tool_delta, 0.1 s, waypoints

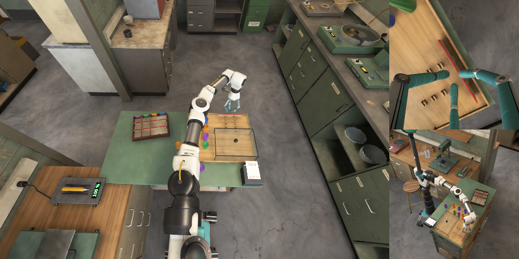R 269 950 761, -1 100 -1, 89 1 46, 20, tips 0 -16 200, 14 8 200, -14 8 199. Base. Head -88 58. Camera 1050, 0 85 52, 100 0 0

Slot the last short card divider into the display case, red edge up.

R497516526499501500501t500500500i500500500m501500500 B500500500 E503500
